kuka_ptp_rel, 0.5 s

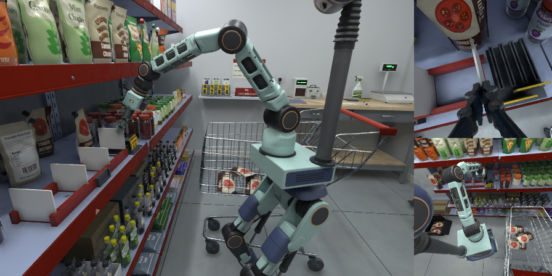R joints -7 33 -38 90 36 36 -27, 659 -225 1029, 47 -17 -86, -32 -95 1, 3. Torso joints 332. Base. Camera 546 798 1317, -24 -92 -32, -97 25 2

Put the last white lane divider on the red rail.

PTP_REL {A1 0.38, A2 0.75, A3 0.77, A4 0.76, A5 0.63, A6 -1.57, A7 -0.43}
GRIP(0.0)
